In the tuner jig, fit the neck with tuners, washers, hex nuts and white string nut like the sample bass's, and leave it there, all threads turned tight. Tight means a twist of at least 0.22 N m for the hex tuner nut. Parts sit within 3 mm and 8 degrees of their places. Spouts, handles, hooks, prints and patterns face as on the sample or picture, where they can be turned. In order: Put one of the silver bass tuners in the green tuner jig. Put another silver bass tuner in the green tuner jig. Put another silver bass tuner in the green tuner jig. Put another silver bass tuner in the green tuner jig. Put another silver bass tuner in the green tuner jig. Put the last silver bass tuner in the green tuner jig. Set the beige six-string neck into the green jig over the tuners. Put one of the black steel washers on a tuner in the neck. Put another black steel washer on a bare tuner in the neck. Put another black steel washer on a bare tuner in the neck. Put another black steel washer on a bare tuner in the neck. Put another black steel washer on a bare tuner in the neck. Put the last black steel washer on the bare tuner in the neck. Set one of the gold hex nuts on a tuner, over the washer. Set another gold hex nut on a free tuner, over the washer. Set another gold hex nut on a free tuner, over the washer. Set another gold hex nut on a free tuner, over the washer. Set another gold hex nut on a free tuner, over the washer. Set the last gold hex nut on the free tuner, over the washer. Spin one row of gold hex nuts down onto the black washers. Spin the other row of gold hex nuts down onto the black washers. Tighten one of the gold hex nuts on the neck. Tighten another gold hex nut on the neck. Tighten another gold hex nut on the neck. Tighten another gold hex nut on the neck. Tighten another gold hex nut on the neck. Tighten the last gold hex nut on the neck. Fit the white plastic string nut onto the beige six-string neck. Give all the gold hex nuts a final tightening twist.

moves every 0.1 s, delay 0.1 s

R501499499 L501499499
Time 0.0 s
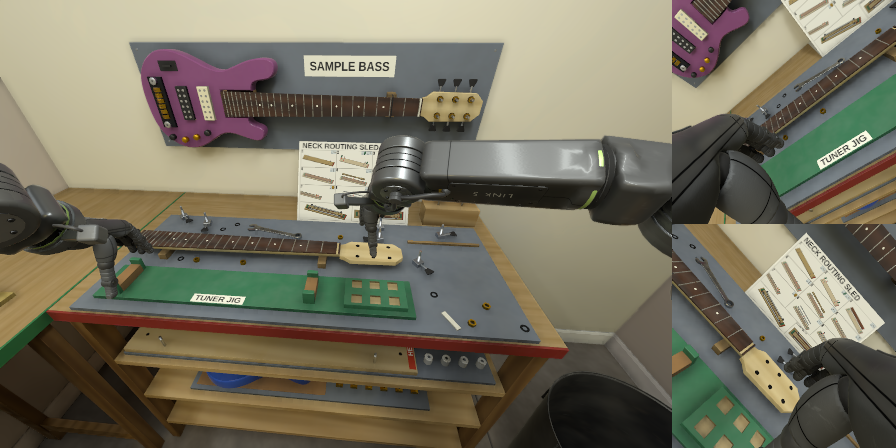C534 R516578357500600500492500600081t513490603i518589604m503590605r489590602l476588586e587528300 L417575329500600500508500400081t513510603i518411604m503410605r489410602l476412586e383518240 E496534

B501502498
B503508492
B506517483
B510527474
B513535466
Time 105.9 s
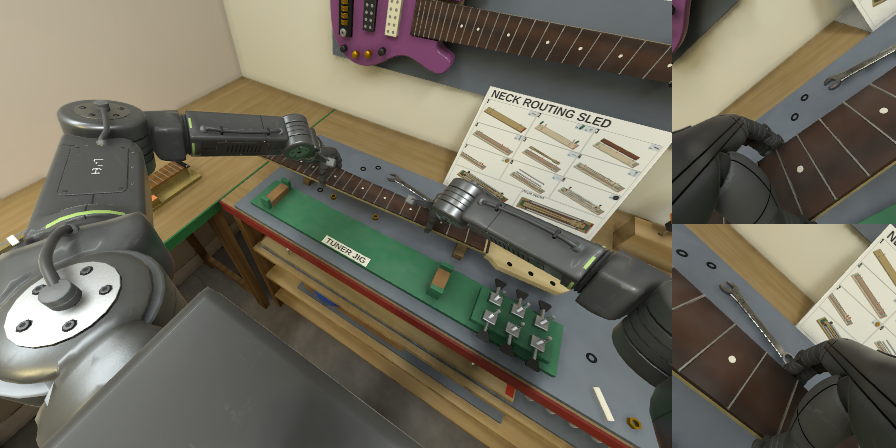C553 R560630355493600503546500589047t512508604i520567605m505567605r491536547l481535542e590570267 L496624388506600497453501411061t512496604i520423606m505423605r491464547l482465543e421556330 E533552

R492482485498502495500 L493497488497503495500
R488486479498502496500 L491497484498503496500
R486489475499503496500 L489498480498503497500
R484492471499503498500e503493500 L488498478499504498500
R483495469500504499500e503488501 L487499476499504499500
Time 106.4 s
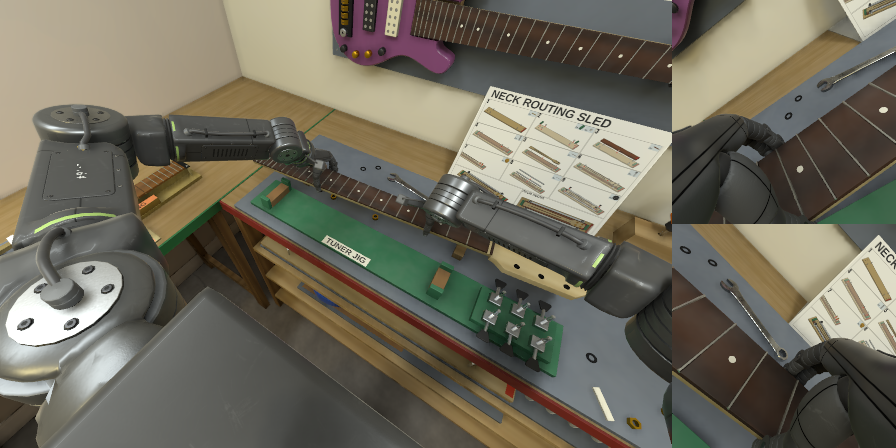C553 R556625348500600501549500587047t512508604i520567605m505567605r491536547l481535542e591566268 L493624383512599495451501413061t512496604i520423606m505423605r491464547l482465543e416556327 E533552

R482498468500504500500e503485501 L487500476499504499500
R482500469500504500500e500485503 L487501476499504500500
R484501471500503500500e500483503 L488501477499504500500
R485501474500503500500e497482505 L490501479499504500500
R488501477e495483506 L492501482
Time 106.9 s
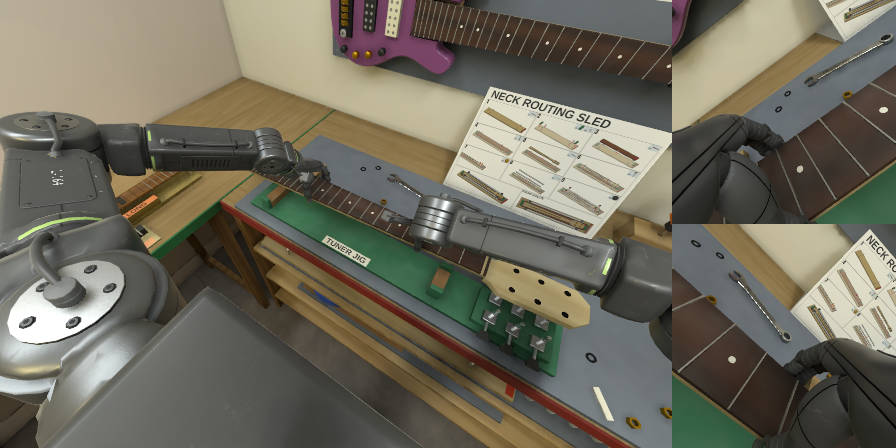C552 R549625337500600501553500585047t512508604i520567605m505567605r491536547l481535542e593561268 L487624375513599494447501415061t512496604i520423606m505423605r491464547l482465543e409555321 E533552

R491501483500502500500e494485506 L494500487500503500500
R495500488e496488504 L496500490
hold
hold
R500498498
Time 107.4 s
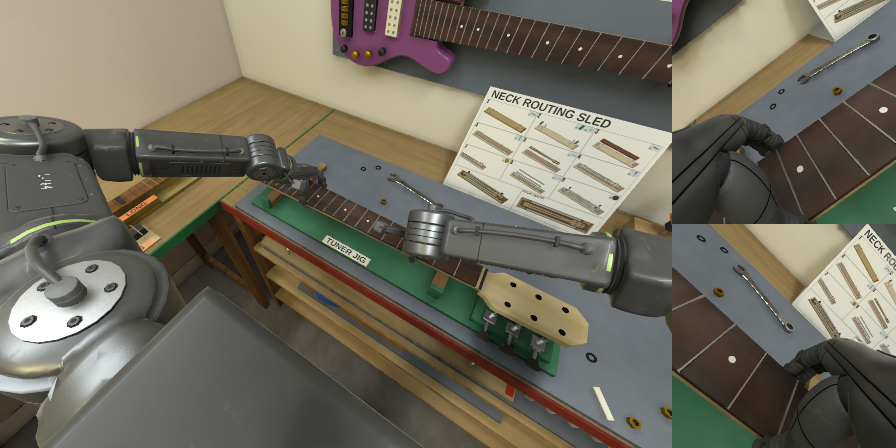C552 R546626331500600500555500584047t512508604i520567605m505567605r491536547l481535542e592555269 L485625371513599494445502417061t512496604i520423606m505423605r491464547l482465543e406555318 E533552

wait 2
R499502498 L500501498499501501500
R499506498500500501500e497500502 L499504498
R499509498e494499504 L499506498
R500508498e493496505 L500506498
R500508498e494500504 L500508498
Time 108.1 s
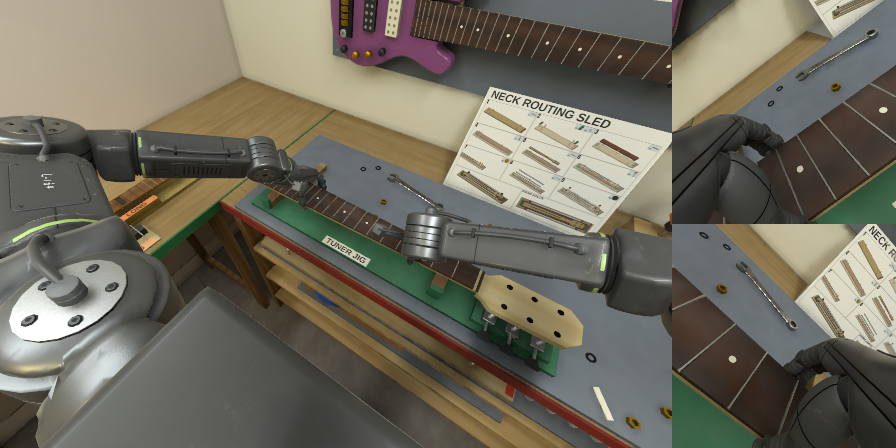C552 R545629331499600499555501584047t512508604i520567605m505567605r491536547l481535542e591556270 L485627371512599493445501417061t513496604i520423606m505423605r491464547l482465543e406556319 E533552

R500509498e497503502 L500510498
R500511498e495507503 L500512497
R501514498e496509502 L501513497
R501514498e497510501 L501514497
R500515498t505536491e495511502 L500515498
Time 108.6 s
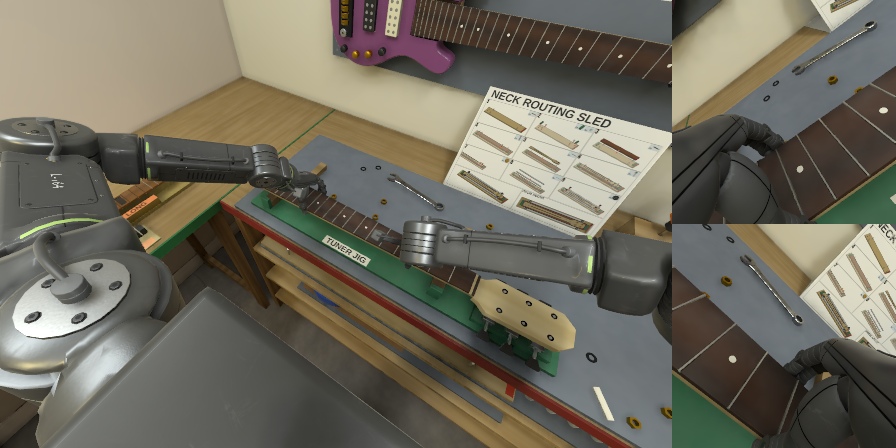C552 R545633331499600499555501584047t512508604i520567605m505567605r491536547l481535542e589556271 L485632371512599493445501417061t512496604i520423606m505423605r491464547l482465543e407557320 E533552

R500512499 L500513498
R500510499 L500510498
R500507498 L500507497
R500504498501501500500 L501504497
hold
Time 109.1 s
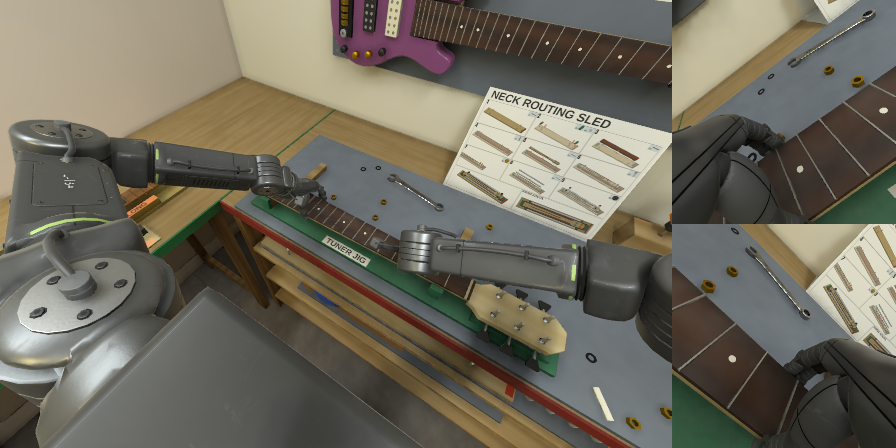C553 R545639331499600499555501584047t513508604i520567605m505567605r491536547l481535542e588560271 L485638371512599493445501417061t512496604i520423606m505423605r491464547l482465543e409558321 E533552

hold
hold
R500501499500500500500t503528495i499486498m499486496 L500501498t500472497i499516500m500515499
Rt501510499i500495499m500495499 Lt500491500i500505500m500505500
Rt500499500i500501500m500501500 Lt500501500i500499500m500499500
R500501498t500499500i500501500 L500501498t500501500i500499500m500499500
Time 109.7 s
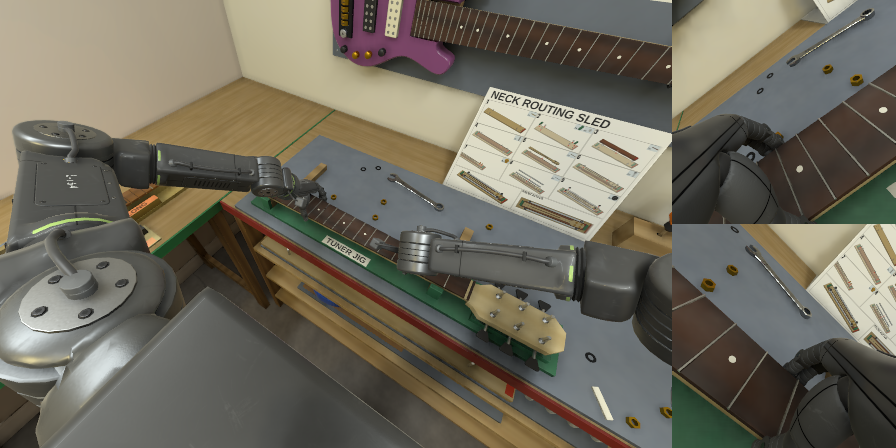C552 R545639332499600500555501584048t512507604i520568605m505567605r491536547l481535542e588561272 L485638371512599493445501417062t513497604i520422605m505422605r491464547l482465543e409559322 E533552

Rt500499500i500502500m500502500 Lt500502500i500499500m500499500
Rt501499500i500502500m500502500 Lt500502500i500498500m500498500
Rt501495500i500505500m500505500r500499501l500500501 Lt500506500i500495500m500495500r500501501l500500501
Rt500492500i500510500m500510500l501498502 L501499498t500510499i500494500m500491500
Rt500493500i500509500m500510500r500500504l500499503 Lt500507499i500494499m500494500r500500504l500501503
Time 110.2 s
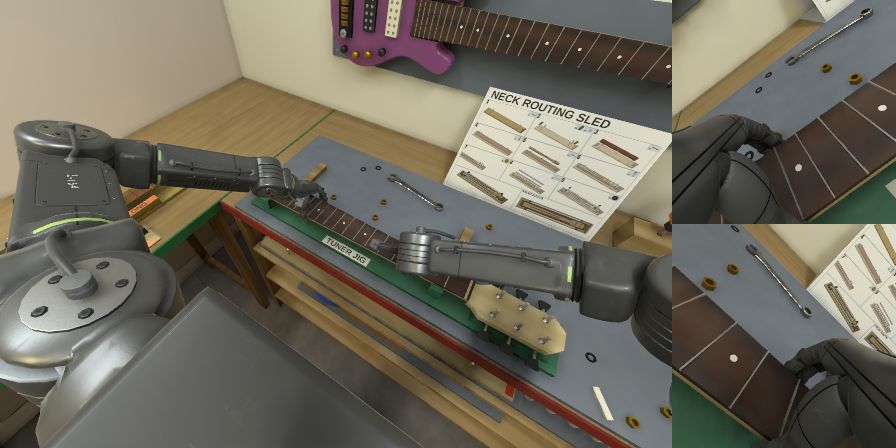C552 R545640331499600500555501584058t513502604i520573605m505572605r491535547l481535543e588561271 L485639371512599492444500417074t512503604i520416605m505417605r491465547l482465543e410559322 E533552

R501498499m500507500r500499503l501498505 L501498498t500503500i500497500r500501503l501502505
R501494499t500499500r500499506 L500494498i499500500r500501506
R500488499l500500502 L500488498l500500503
R500478498r500500504l500500501 L500477498r500500504l500500501
R500468498l500500501e505480499 L500467498l500500501
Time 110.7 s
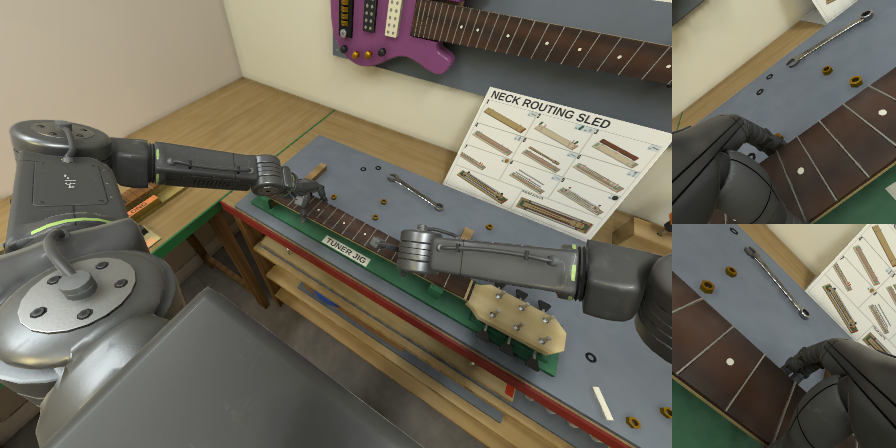C552 R545638331499600500555501584071t513497604i520580605m505581605r491534554l482533548e588560271 L485637371512599492444500417081t512508604i519416606m505413605r491466554l482467548e409558321 E533552

R501460498e505475499 L500460498i501497499r500500501
R501459498l501500501e505473499 L500460498l501500501
R500466499l501500501e503476499 L501466498e496495496
R500475499e500479500 L501475499e496496497
R500486499e498486501 L501485499
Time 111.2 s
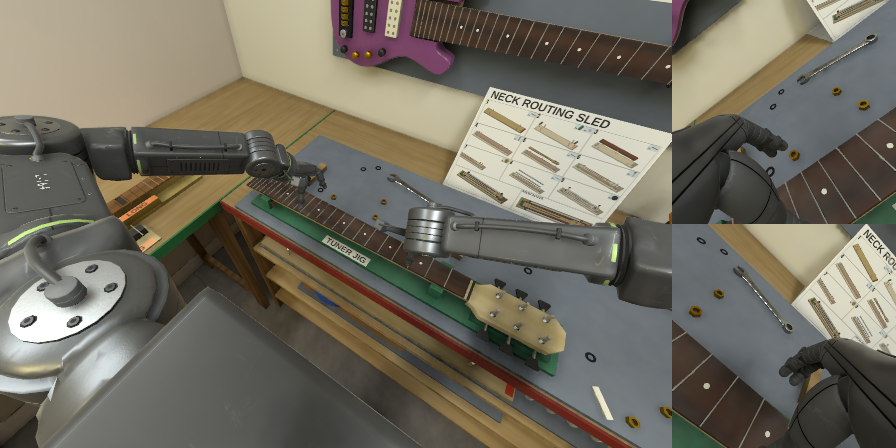C552 R545623332499600500555501583071t513497604i520580605m505581605r491534556l482533549e591551271 L485622371512599492444500417081t512508604i520416606m505413605r491466555l482467550e405555319 E533552

hold
hold
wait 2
Ri499501500m500499500
Rt500498500i498503500m499488498 L500499498
Rt500496500i495506500m499466485
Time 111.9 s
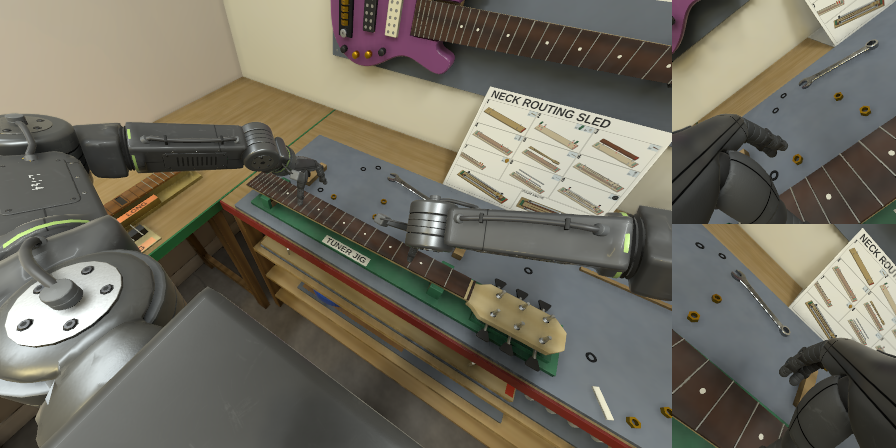C552 R545621331499600500555501584071t513497604i520581605m505581605r491534556l482533550e590547271 L485620371512599492444500417081t512508604i520416606m505413605r491466555l482467550e405554318 E533552

Rt500494499i494507499m499461469
Rt500494499m501472462
Rm500489474
Rm501497489
Ri499501500m500500496
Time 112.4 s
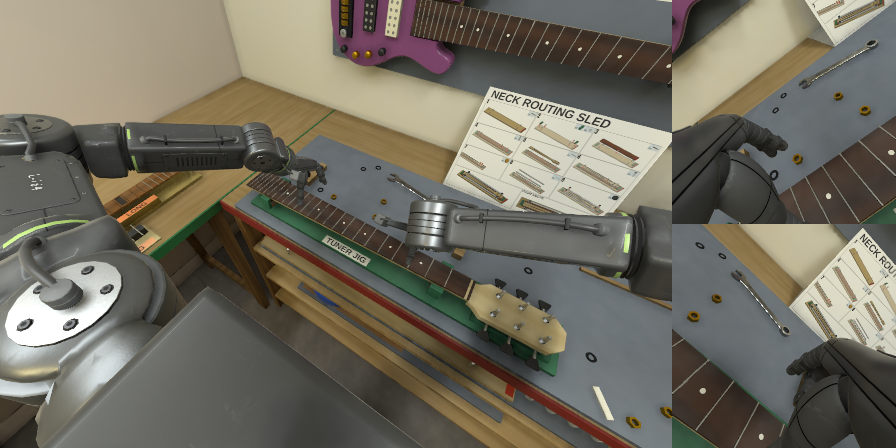C552 R545621331499600500555501584061t513489603i514588604m505537566r491534556l482533550e590547271 L485620371512599492444500417081t512508604i520416606m505413605r491466555l482467550e405554318 E533552

hold
R504499496500498500500t500506501i499494501
R511500492500496500500t500509500i500489497
R525501485500490500500t500511495i500485489
R542503476501484500500t500513489i500488487e540494466
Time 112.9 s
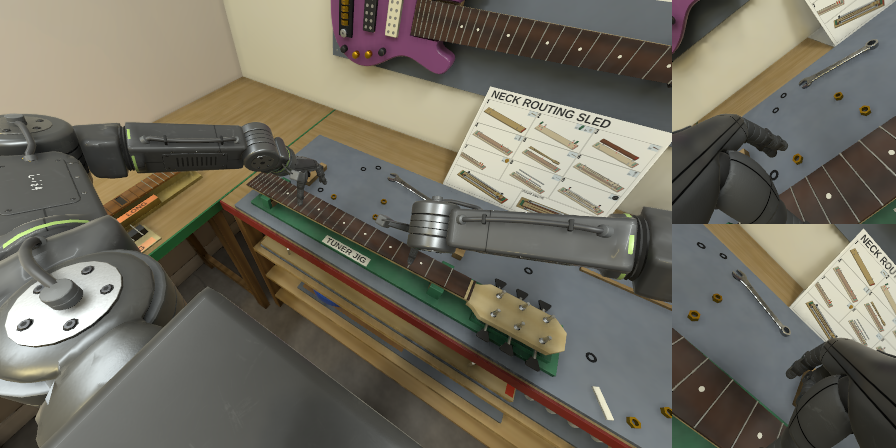C552 R546621331499600499554501584052t513495604i512581605m505537562r491534556l482533550e592547270 L485620371512599492444500417081t512508604i520416606m505413605r491466555l482467550e405554318 E533552

R556505468501479500500t500512488i500494492e551491451
R564506462500476500500t500505493i500497497e553490440
R567506459500474500500t500504496i500498499e549490434
R567506459500473500500t500504500i501495498m500500499r500500499e545495427
R567506459500473500500t500499500i500500499m501500500r500499500e539504422
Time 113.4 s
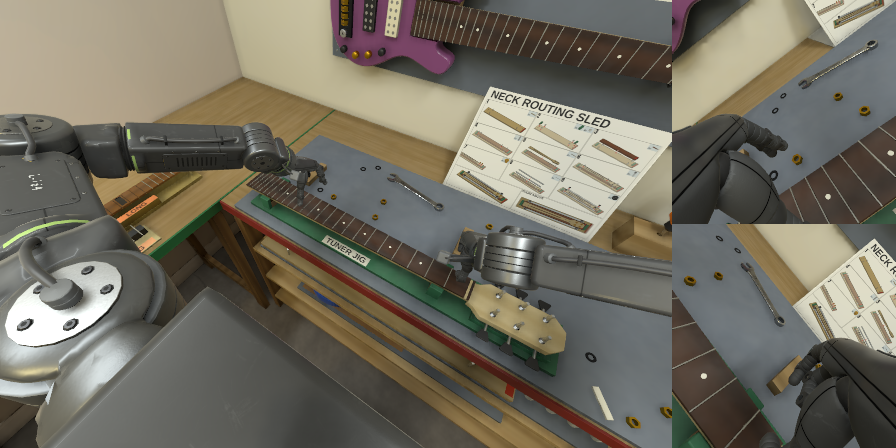C552 R567623320499600500528500596031t513509592i513568592m505537562r491534556l482533550e610544251 L485620371512599492444500417081t512508604i520416606m505413605r491466555l482467550e404554318 E533552

R567507459500473500500t500504499i500496499e532514420
R567507460500473500500t500500499i500502501e523514425
R567506461500474500500t500500499e515511433
R566506462501474500500i500502500m499500500r500501500e508511443
R566505463501474499500e504517450
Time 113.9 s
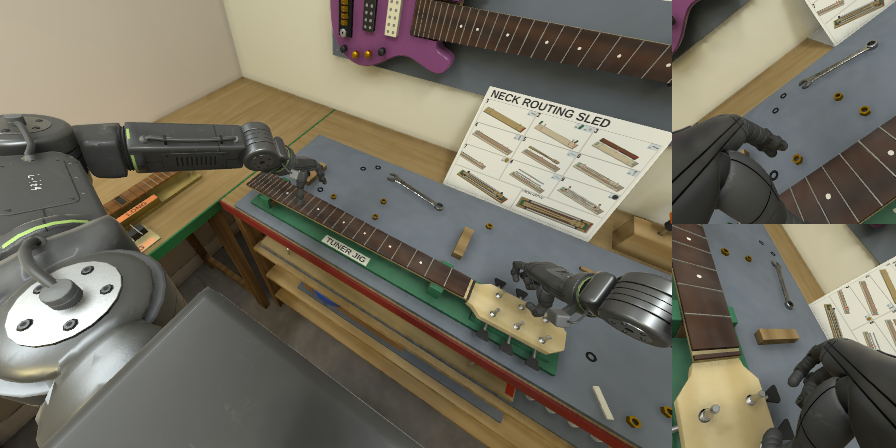C552 R595626304499600499490501600028t513512591i513567592m506537562r491533556l482533550e623547220 L485619371512599492444500417081t512508604i520416606m505413605r491466555l482467550e404554318 E533552

R565505463501474499500
R565506462501473500500
R562509463501474500500
R553519468502477500500
R539528476501483500500
